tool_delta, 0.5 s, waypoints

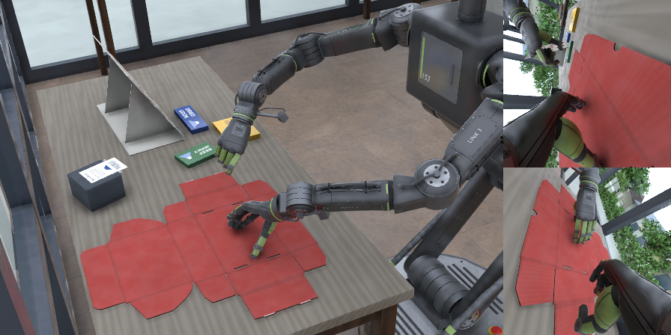R -120 911 1418, -35 93 -5, -18 -12 -98, 29, tips 16 17 107, 16 78 108, 6 44 74, -10 40 66, -21 39 60. L -73 964 1178, -53 83 -17, 36 5 -93, 96, tips 8 13 122, 18 -107 124, 4 -106 125, -13 -107 122, -28 -104 102. Base. Camera 975, -4 54 84, 100 7 0

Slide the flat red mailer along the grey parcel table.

R501500499500500500501t500500500i500500500m500500500r500500500l500500500 L594499456500519501492t521495502i508503501m500500500
